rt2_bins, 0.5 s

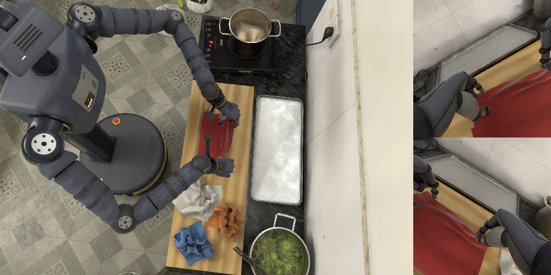R 613 -109 808, -12 20 -97, 99 9 -10, 0, tips 14 40 126, 19 52 126, 7 45 63, -10 43 56, -22 42 51. L 619 69 798, -5 -23 -97, -100 2 5, 19, tips 15 -23 124, 15 -71 126, 6 -44 74, -10 -40 66, -21 -39 60. Base. Camera 577 -389 2007, -4 30 -95, 99 14 1

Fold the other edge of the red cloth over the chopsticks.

0 128 128 128 128 128 128 255 128 128 128 128 128 128 128 128 128 128 128 128 128 128 128 131 123 117 126 122 129 207 129 127 128 128 128 128 128 128 128 128 128 128 128 128 128 128 128 128
